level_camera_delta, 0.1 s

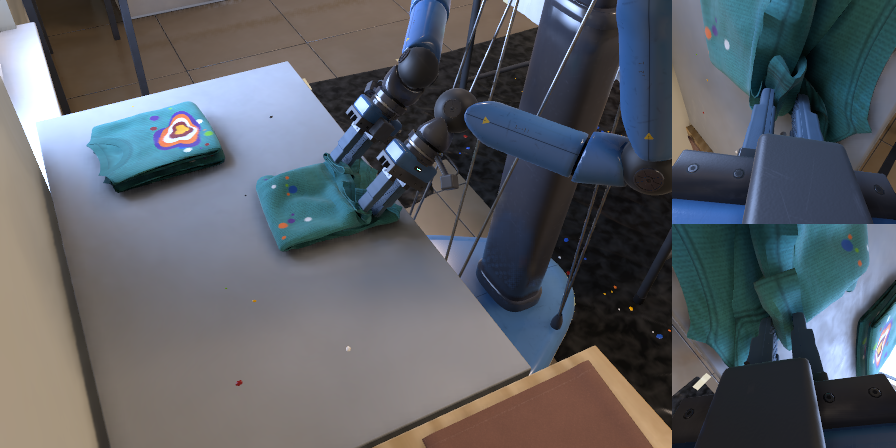R 13 794 976, -63 72 -29, -68 -69 -24, 18. L 65 795 841, -63 72 -30, 68 70 24, 20. Base. Camera 832, 0 71 71, 100 0 0

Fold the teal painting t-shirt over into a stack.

R500500500500500500504 L500500500500500500499 B500500500
